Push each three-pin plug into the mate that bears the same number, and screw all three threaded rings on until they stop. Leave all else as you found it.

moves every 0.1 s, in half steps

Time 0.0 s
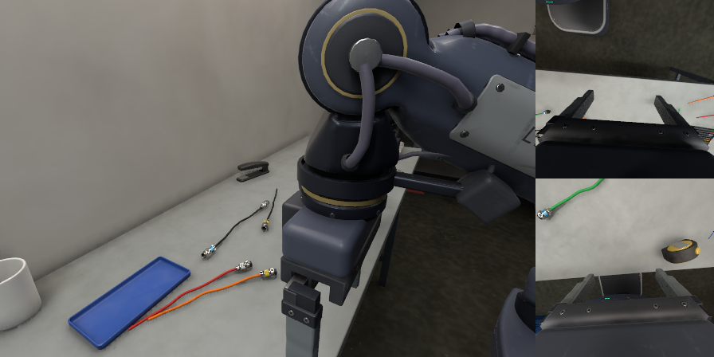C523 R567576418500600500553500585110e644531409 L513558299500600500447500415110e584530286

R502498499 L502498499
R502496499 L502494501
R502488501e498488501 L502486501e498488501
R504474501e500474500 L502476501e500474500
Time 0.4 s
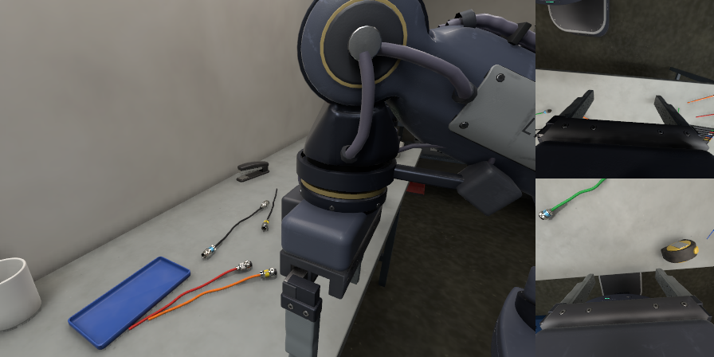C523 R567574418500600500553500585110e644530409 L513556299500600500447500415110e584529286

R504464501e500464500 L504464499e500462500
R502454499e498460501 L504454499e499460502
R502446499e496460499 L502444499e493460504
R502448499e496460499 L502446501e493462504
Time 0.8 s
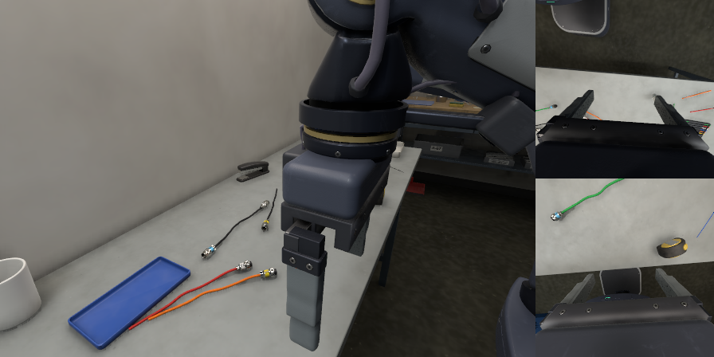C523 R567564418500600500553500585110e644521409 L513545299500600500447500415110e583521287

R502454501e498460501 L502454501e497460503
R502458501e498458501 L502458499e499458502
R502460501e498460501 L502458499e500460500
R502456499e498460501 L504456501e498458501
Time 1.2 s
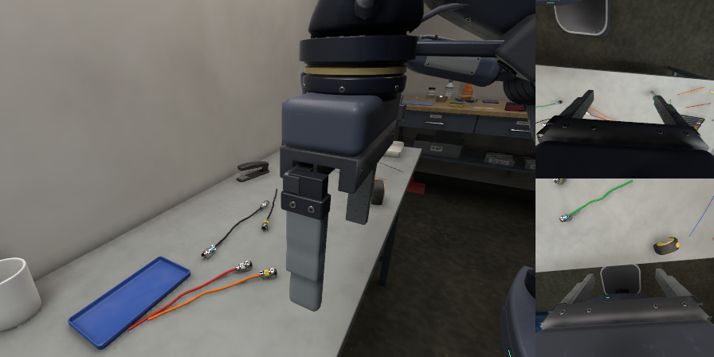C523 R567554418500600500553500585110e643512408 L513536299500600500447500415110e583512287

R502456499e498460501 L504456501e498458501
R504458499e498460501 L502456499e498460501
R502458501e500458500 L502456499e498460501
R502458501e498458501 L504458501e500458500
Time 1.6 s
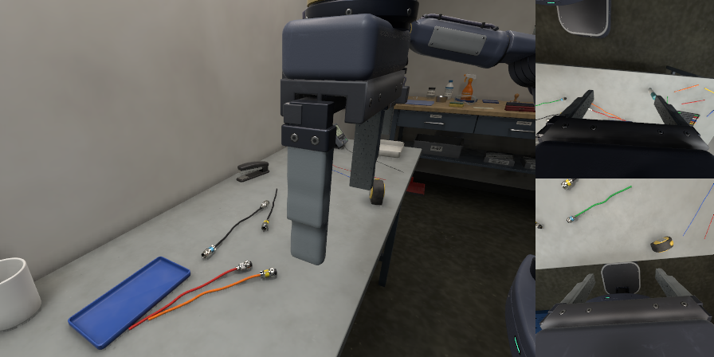C523 R567545418500600500553500585110e643503409 L513527299500600500447500415110e583503287

R502458499e498460501 L504458501e501458502
R504458499e498460501 L502456499e499460502
R504458501e498460501 L502458499e498460501
R502458501e498460501 L502458499e498460501
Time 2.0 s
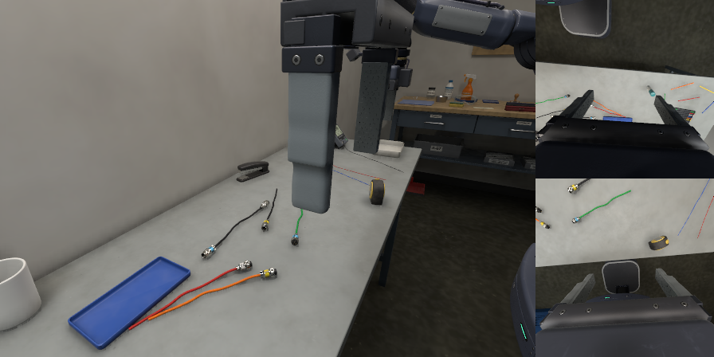C523 R567536418500600500553500585110e644494409 L513518299500600500447500415110e583494287

R502462499e498460501 L504462501e500458500
R502470499e501460502 L504470501e505458497
R504480501e501470502 L504480501e503470497
R504492501
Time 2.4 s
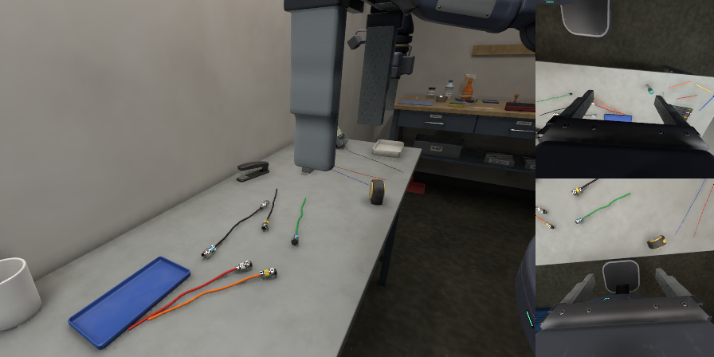C523 R567531418500600500553500585110e644485409 L514513299500600500447500415110e584485286

hold
L502496499
hold
hold
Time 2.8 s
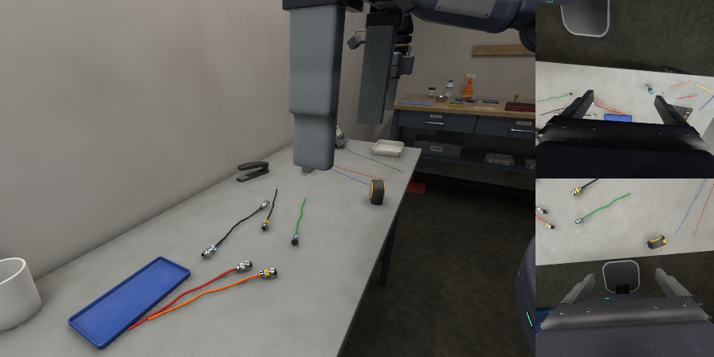C523 R567531418500600500553500585110e644486409 L513513299500600500447500415110e584485286

R494508500499494502460 L501510510501496498460
R481520497499486504460 L498526523503490495460
R462536496498474509460 L494546539502482493460
R449546495497464511460 L493562551504476491460
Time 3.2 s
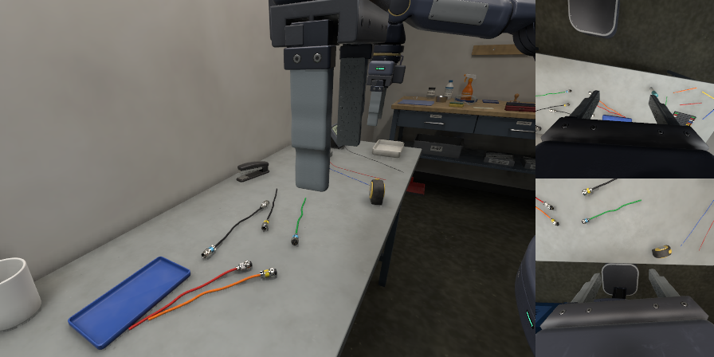C523 R561537417496600498540503592079e641487410 L512520305504600502456504410082e583486287

R441556495497458513460 L491574562505472488460
R436558494498458515463 L488578565505470486461
R436560492498456517500 L488578565505468486500
R436558492498456517500 L489576563505470486500
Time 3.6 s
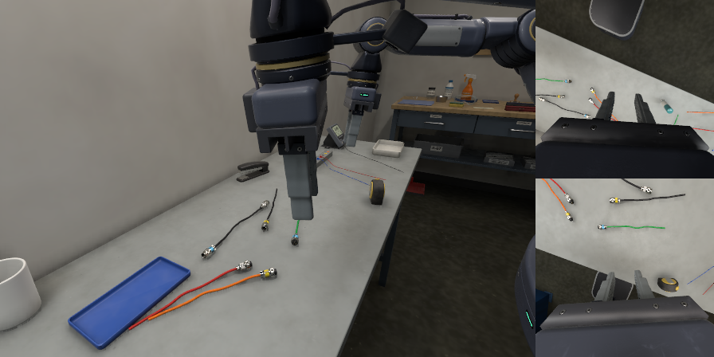C523 R546550416487599494508507599035e634493412 L509538319514599507478510403036e577489292

R436558494501458518500 L489576563505470486500
R436558494503458518500 L488578565503470487500
R436560494503458518500 L488578565502470485500
R436558492503458520500 L489576563502472485500
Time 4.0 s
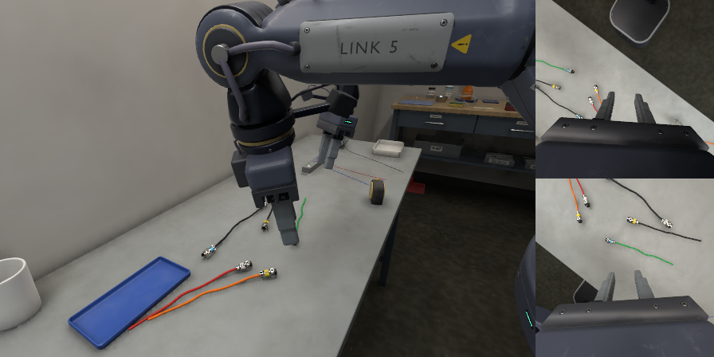C523 R532563414477597489475505597035e625501415 L506555333523596513502513401036e568495298

R436560492505458519500 L489578563502472483500
R436558494507458519500 L488578565500470484500
R436558494507460521500 L488580565498470484500
R436558494507460521500 L490576565498472484500
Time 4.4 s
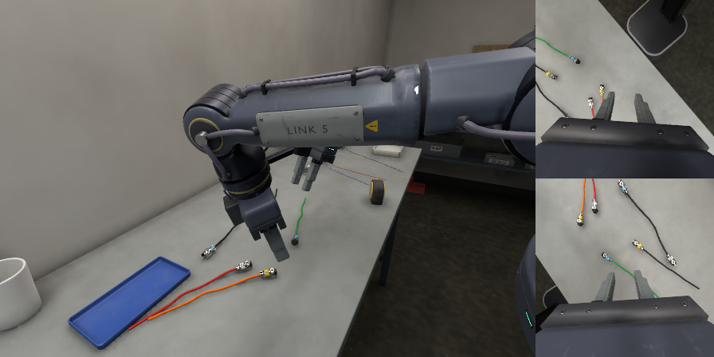C523 R519575413469594486449496586035e616512417 L503571346531593518522511403036e558506307

R438558493509460520500 L489576563500474484500
R438558493510462522500 L487576561498474484500
R438556493512462522500 L489576563497474482500
R445550494511466520500 L492568558498476484500
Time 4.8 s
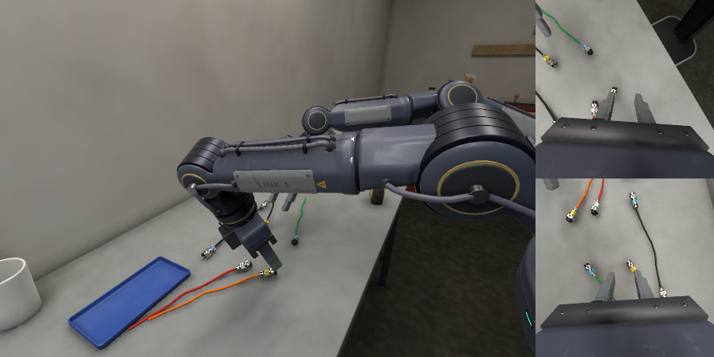C523 R503590412459589481426479564035e607527417 L500590361540589523544503410036e549523316

R459538494508474516500 L495552543497480488500
R476522496505484511500 L496530526498488492500
R489508499 L501514512
L503504503
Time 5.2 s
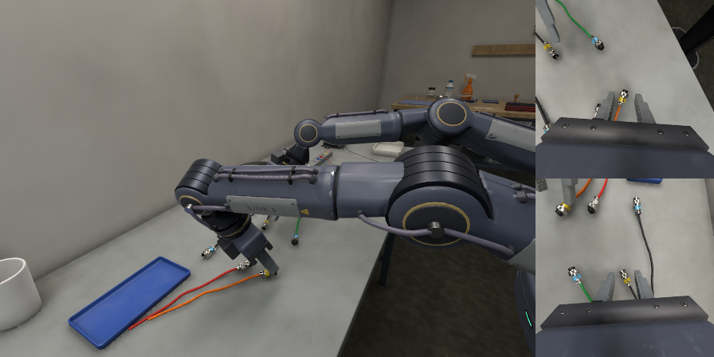C523 R498594411455587480421472555035e602536415 L499597366543587525551500414036e546535321

R504498499
hold
hold
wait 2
L506498498
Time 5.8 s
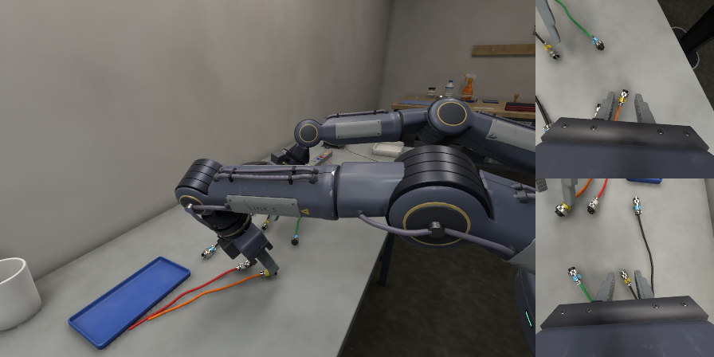C523 R498594411455587480422472556035e602536415 L499596366543587525551500414036e546535321

R506496498 L508496498
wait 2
R504498501
hold
R502500501 L502500501500498500500
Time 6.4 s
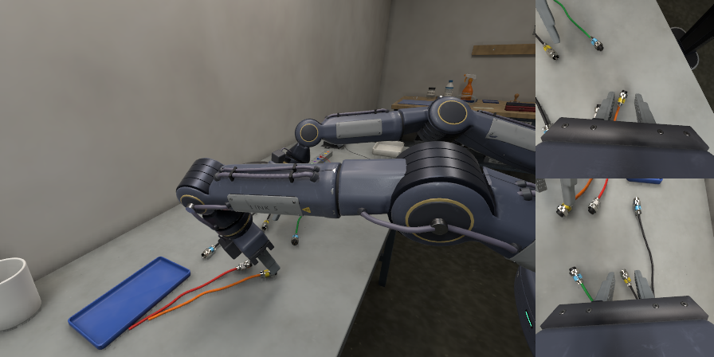C523 R498594411455587480422472556035e603535415 L499596366543587525551500414036e546534321

R499506502 L500500500500496500500
R494514502500502500500 L498504499500492500500
R492522502 L496506499500488500500
R494524502500502500500 L494508502500488500500
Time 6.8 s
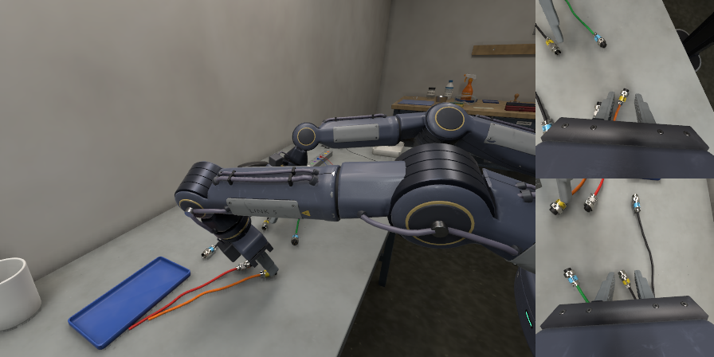C523 R496597411455587480422473556035e601539414 L498597366542587528556500417036e546535320

R498526501500502500500 L496508501500492500500
R501522502501502502480 L498506501500494500500
R502516501 L502504499
R504510501500500500500 L504506501
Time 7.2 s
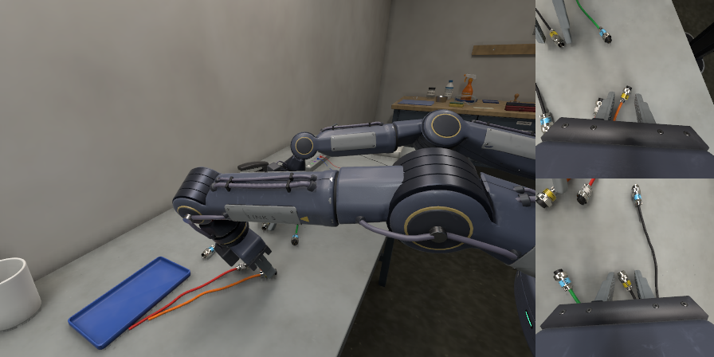C523 R495602412454587481423472557031e600542413 L497599366540587530560500420036e545536320

L504506499
R504502501 L504506499
R504504499 L504504499
R508504498499504496500 L504504501
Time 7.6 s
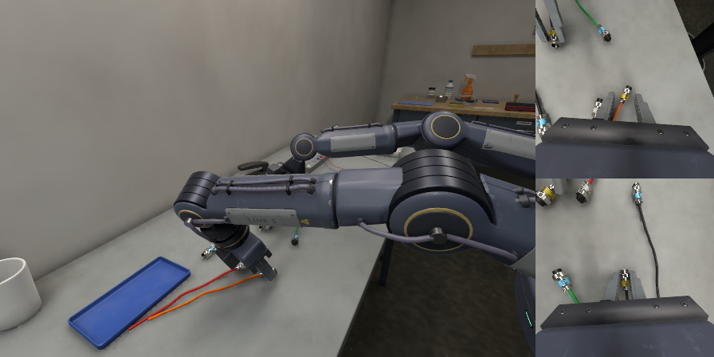C523 R495603412455587481423472557017e600543413 L497601366540587530560500420036e545536320

R515504496496508491497 L502506501
R525506492492512486500 L502506499
R532504490489518482500 L504504499
R538504488486520479500 L504504499
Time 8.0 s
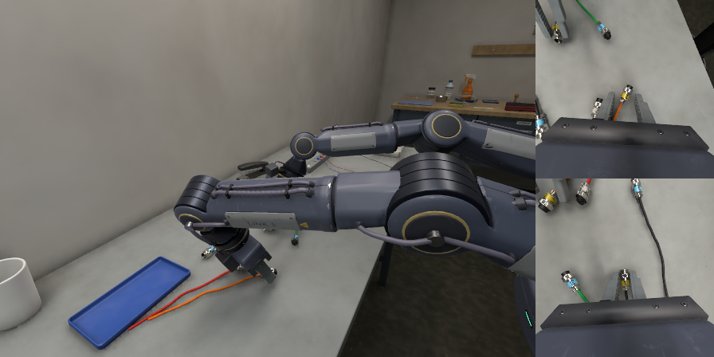C523 R499603411460590480427482566018e600541413 L497602366540587530560499420036e545537320

R539502490484520479500 L504504499
R532502490485518483510 L504506499
R525500493491512488500 L504506501
R517502495494506491500 L502506501
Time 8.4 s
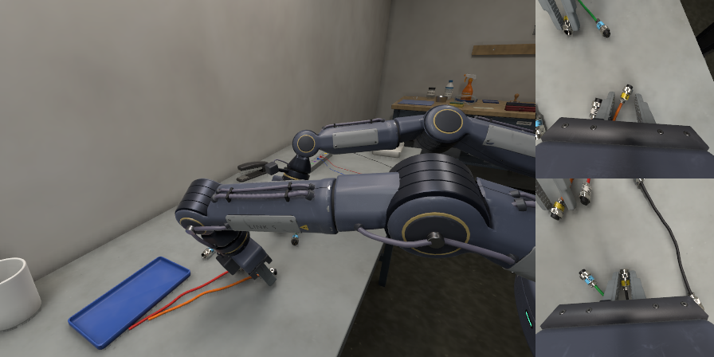C523 R505604409469592476435498576021e601539414 L497604366540587530560500420036e545537320

R510504499 L502506499
R502506501
R502508501500500500492 L504508499
L504510499
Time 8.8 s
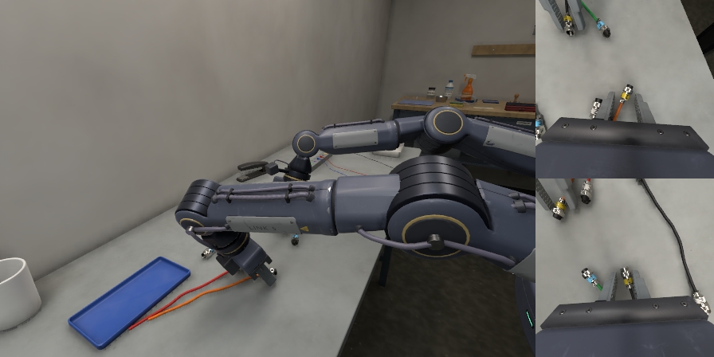C523 R506604408470592474435500576027e601540414 L497604366540587530560500420035e545538320

R502510501 L504510499500500500500
hold
R504510499
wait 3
R504504499 L504504499
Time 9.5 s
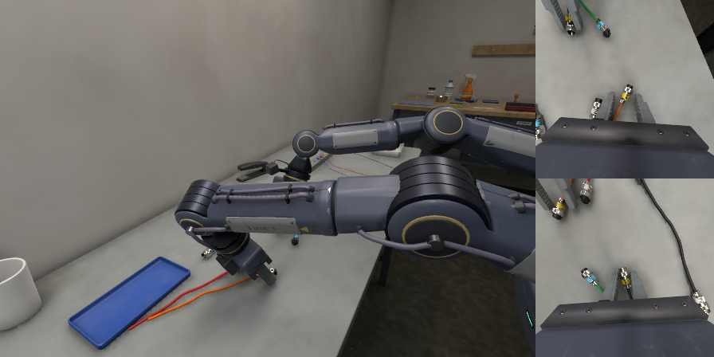C523 R506604409470592474435500576020e601540415 L497604366540586530560500420036e545538320

R504500499502500499490 L504500499500500500465
R504498499502500499490
R504498499500500500480
L504498499
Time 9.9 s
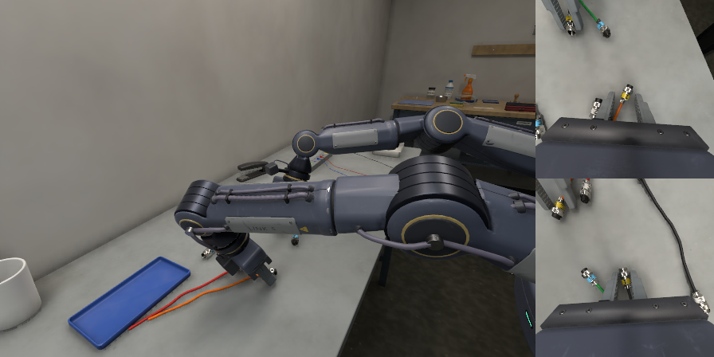C523 R506604409470592475435500576018e601540414 L497604366541586530560500420034e545538320

hold
hold
hold
hold
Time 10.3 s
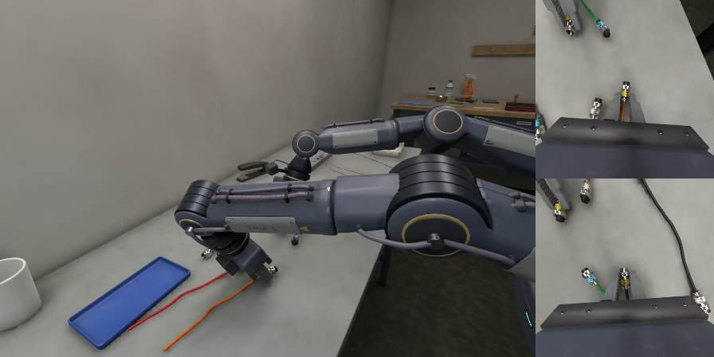C523 R506604409470592475435500576017e601540415 L497604366541586530560500420014e545537320

hold
hold
R502484499 L502484499
R504468499 L504466501
R515448496500496500500 L516448498501494502500
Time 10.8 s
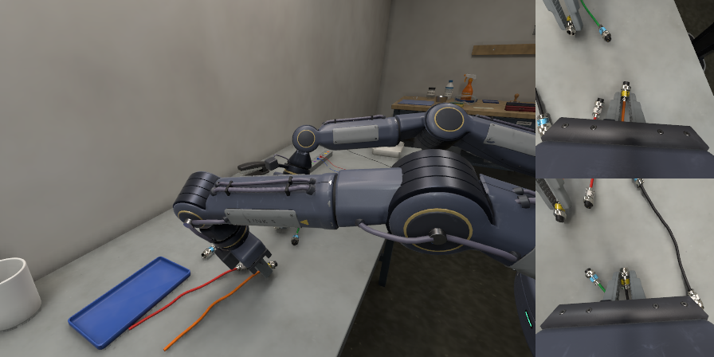C523 R506600408470592475435500576017e601538414 L497599366540586530560500420014e545536320

R529438492500492500500 L530438496502488499500
R548440487498486501500 L548436494506482498500
R564450483498480501500 L564444492507474496500
R574456481496476501500 L576450491509470494500
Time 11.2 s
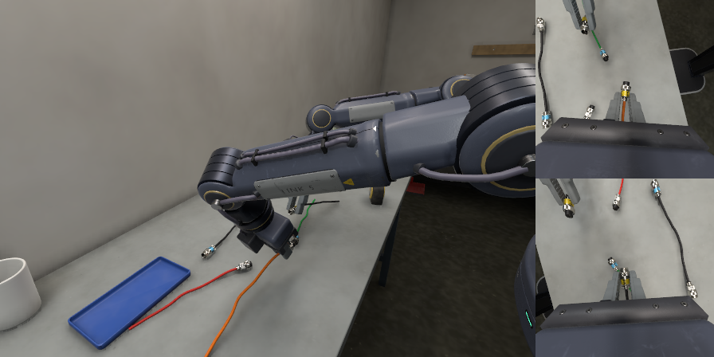C523 R517588405473592471426500568017e609524419 L508587365536584541573502431014e553514311

R581456479496474501500 L582454489511468493500
R587458477496474501500 L586454488510466491500
R589456475496472501500 L588454488512464489500
R585458476494472502500e558464532 L581460495517470487500
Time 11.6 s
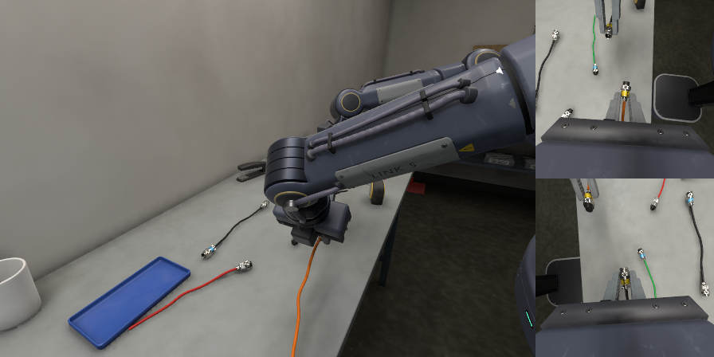C523 R535579400478590463414500552017e623511427 L526577362528578556588502453014e568495297

R582460475493474504500 L573468504523476484500
R564468467487478507500 L557480520532484481500
R540476456482482509500 L540494533539492482500
R516488457481490507500 L523502531535496485500
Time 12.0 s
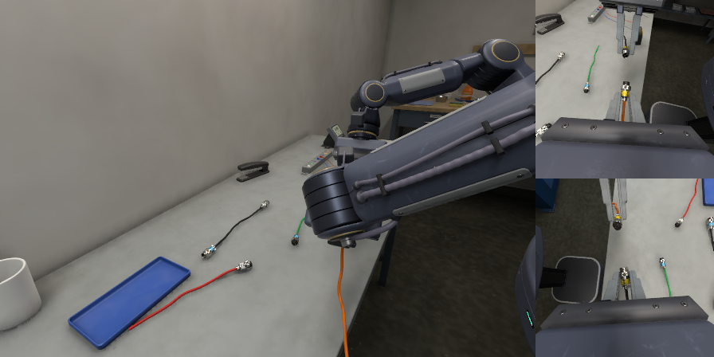C523 R546572392479585451408500538017e634506433 L537574367531557576593500463014e573492289

R501494463483496506500 L512502524528498489500
R498498478489498505500 L507500513515500494500
R500498492
hold
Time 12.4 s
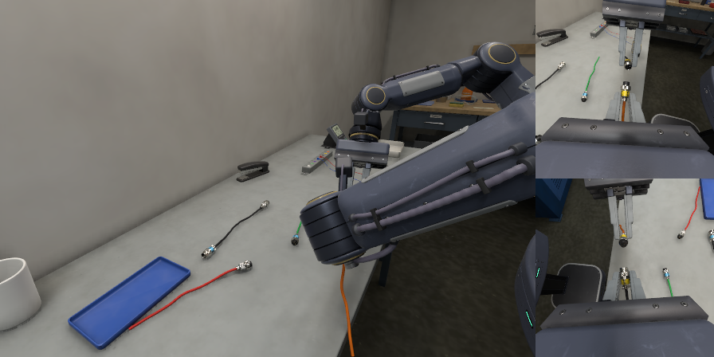C523 R546572388478581445407500537017e634507434 L538574370532549581593500463014e569495288

hold
hold
hold
R502500499
R500502500
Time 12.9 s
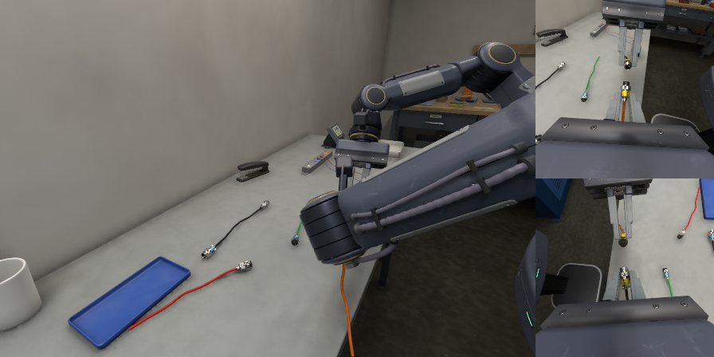C523 R546572388478581445407500537017e634507434 L538574370533549581593500463014e569495288

hold
hold
hold
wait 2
R502496499503500505500 L504498499497500495500
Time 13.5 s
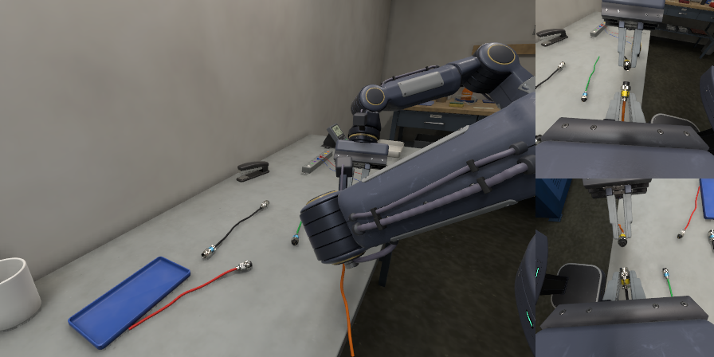C523 R545573388478581446407499537017e634507434 L538574370533549581593499463014e569495288

R500496500507498511500 L505498497489498490500
R498496499511494518500 L507498494479498483500
R496496499515490525500 L509496494473496476500
R494496502516488531500 L511494495470496473500
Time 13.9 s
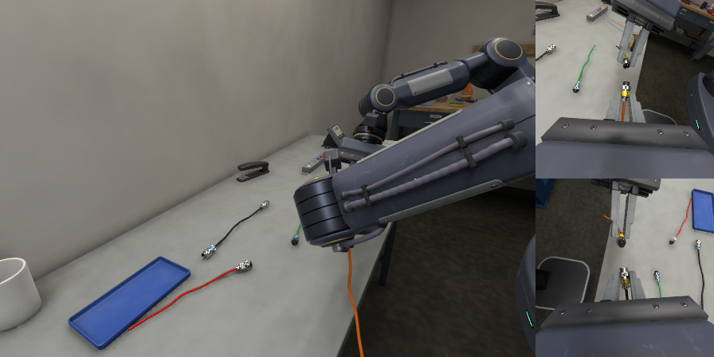C523 R544572388468582452407482531017e636505434 L539574368539556573592480467014e570494291

R494496502517486533500 L512494497469496469500
R493496498517484533500 L512494499471494466500
R493496496517484533500 L512494499472490464500
R495496495515484533500 L513492501474488463500
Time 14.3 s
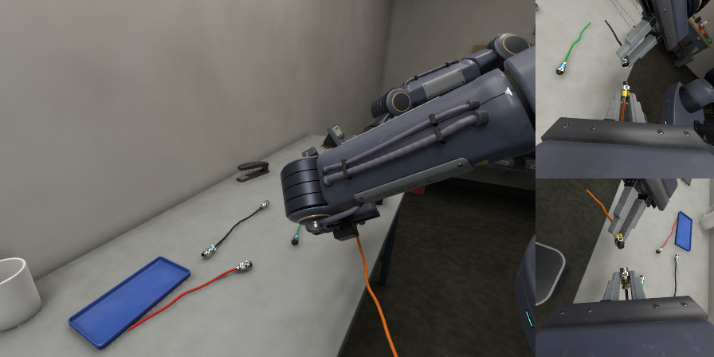C523 R542572388454578457412456516017e641503435 L541573368550560563584450480014e569495297

R496496493511484534500 L512492505476490465500
R496496491511482534500 L512494507478488462500
R497496488509482533500 L510494508480486462500
R498496486506482531500 L509492510482486463500
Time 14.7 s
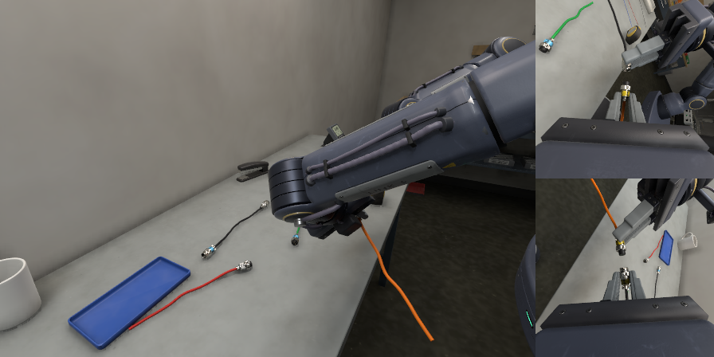C523 R541571385441567456425434501017e644504439 L543572370561554559568426498014e566497301

R498496486506484531500 L507492511485486467500
R499498488504488524500 L506494509490488476500
R502496491502492516500 L505496505494492483500
L502498501497496490500
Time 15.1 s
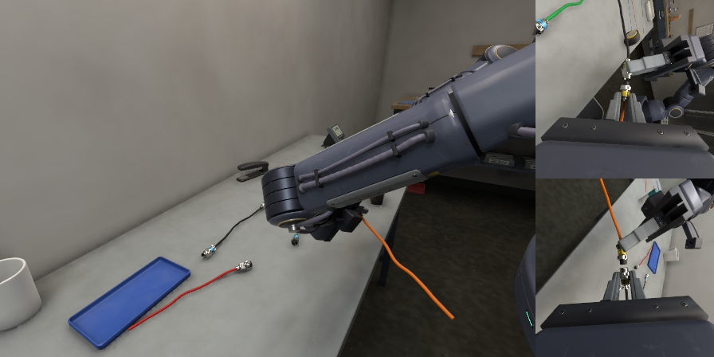C523 R541571383435559452436423493017e645508443 L544571371565547560554416508014e563500304

R501498498
hold
hold
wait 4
L502496501498502499500
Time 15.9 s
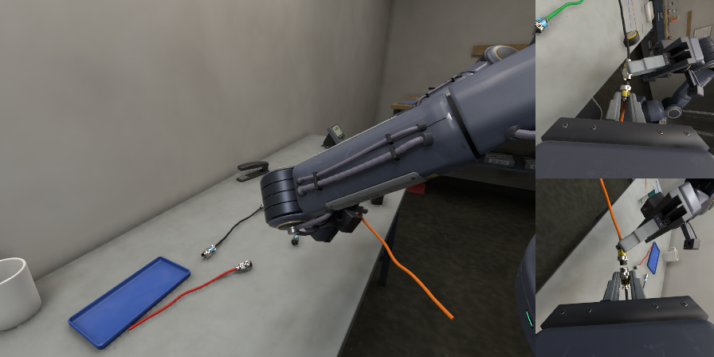C523 R541571383435559452436424493017e645509443 L544571371565547560553416508014e563500304

L503494505495502495500
L502496508
L500498506
L500498506
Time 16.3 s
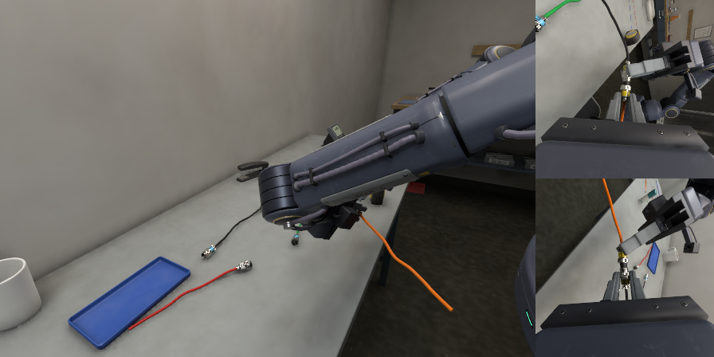C523 R540571383435559452436424493017e645509443 L544570373567547558551415510014e563501305

L501498510
L501498512502502499500
L501498512
R502498493500498500500 L501498512502500501500
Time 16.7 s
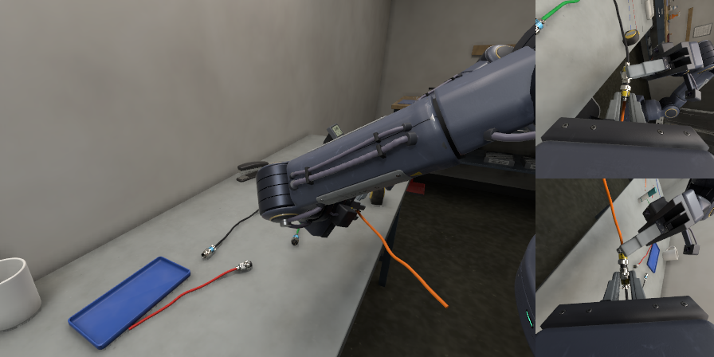C523 R540571384434559453436424493017e645508443 L543570374568547557551415509014e562502307

R504498491 L501496512
L501496512
hold
hold
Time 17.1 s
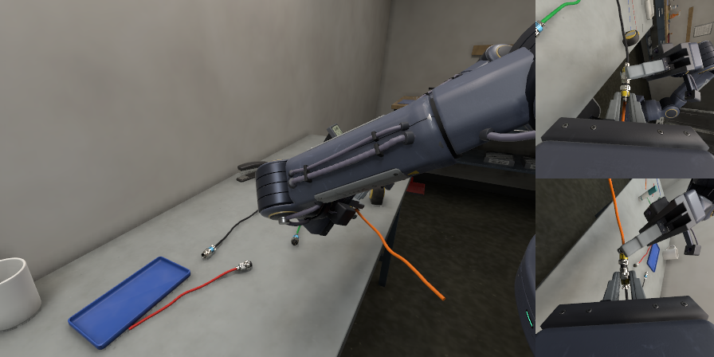C523 R540571385434559454436424493017e645508443 L543570375568547557551415509014e562502307

hold
hold
hold
hold
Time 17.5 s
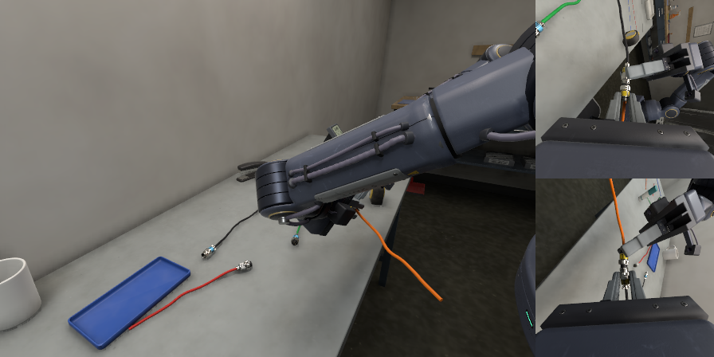C523 R540571385434559454436424493017e645508443 L543570375568547557551415509014e562502307

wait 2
L504500501
L505500495500496500500
L505498495498494501500
L504496499498492501500
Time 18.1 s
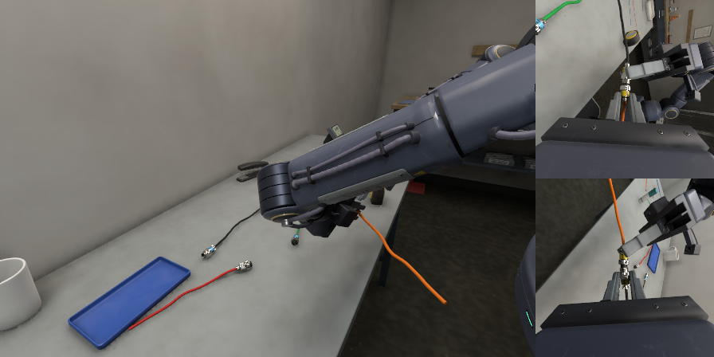C523 R541571384435559453436424493017e645508443 L543570374566547558551415510014e562501306

L504496507
L502496514502498501500
L500496516
L501496518
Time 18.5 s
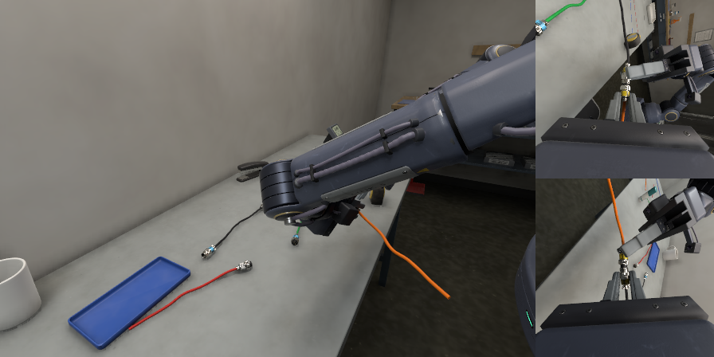C523 R540571385434559454436423493017e645508443 L543570375565548559551415512014e563501306

L501496520504500501500
L501496520
hold
hold
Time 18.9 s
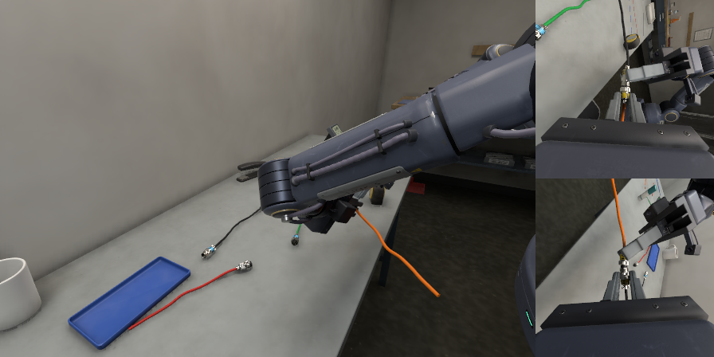C523 R540571385434559454436424493017e646508443 L543570377566547559551415511014e562502307

hold
hold
hold
hold
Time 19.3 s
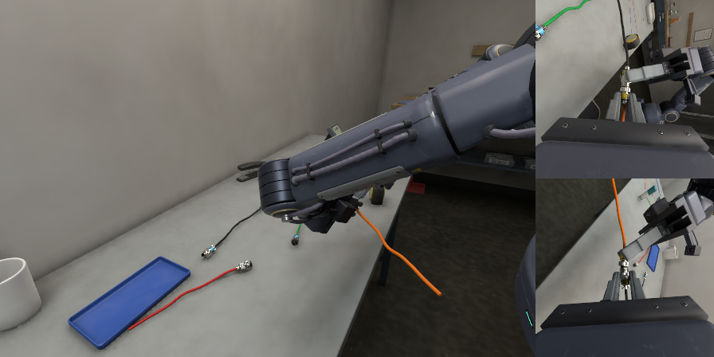C523 R540571385434559454436423493017e646508443 L543570377566547559551415511014e562502307

L505498497500496500500
L508498483
L507500488502492501500
L504500501505490503500
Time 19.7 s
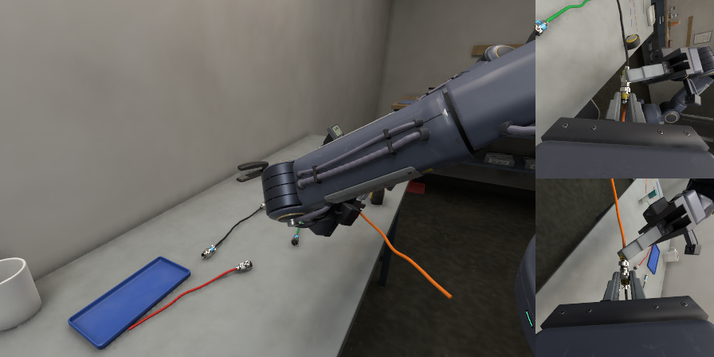C523 R541571383435559452436424493017e645509443 L544570375563547561551415512014e564500305

L501500512505492503500
L500498515504498501500
L500496516
L501496518502500501500
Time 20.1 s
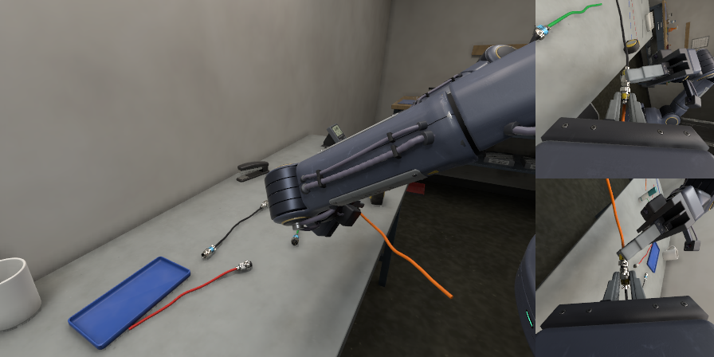C523 R540571384434559453436423493017e645508443 L543570376562546564551415512014e564500305

L501496520505500503500
L501496520
L501496518
hold
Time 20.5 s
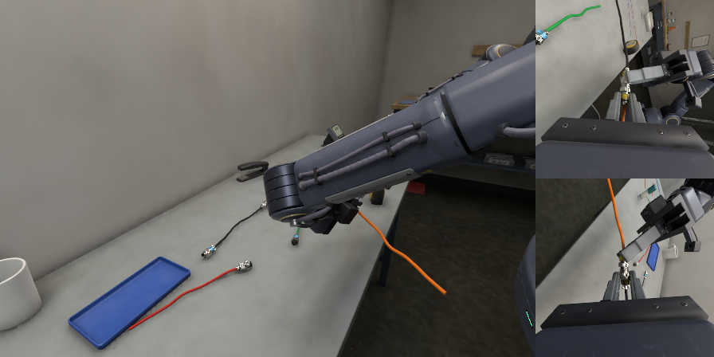C523 R540571385434559454436423494017e646508443 L543570378562546563552415511014e563501306

hold
hold
hold
hold
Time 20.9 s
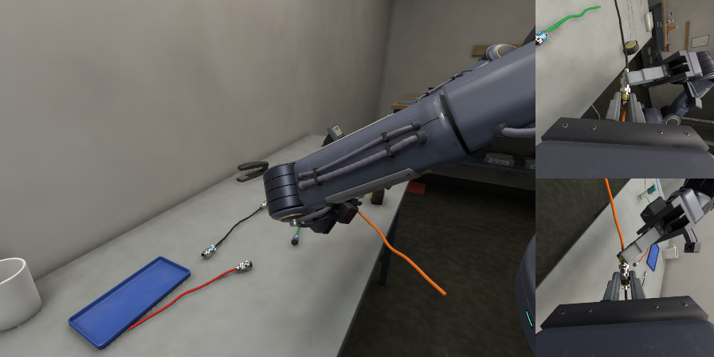C523 R540571385434559454436423494017e646508443 L543570378562546564552415511014e563501306

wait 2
L503496510
L505496505502496499500
L506498498500492500500
L507498494498490501500
